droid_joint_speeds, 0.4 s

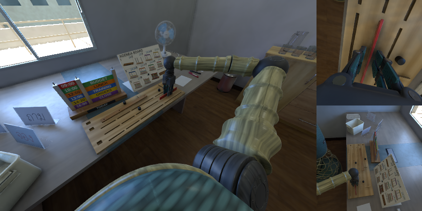R joints 139 76 37 112 -82 -83 -66, 614 -512 42, 0 0 -100, 99 12 0, 28. Torso joints 444. Camera 117 -50 546, 58 -43 -69, -59 -81 0

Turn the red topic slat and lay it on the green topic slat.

[0.00, 0.00, 0.00, 0.00, 0.01, 0.00, 0.00, 0.98, 0.000]
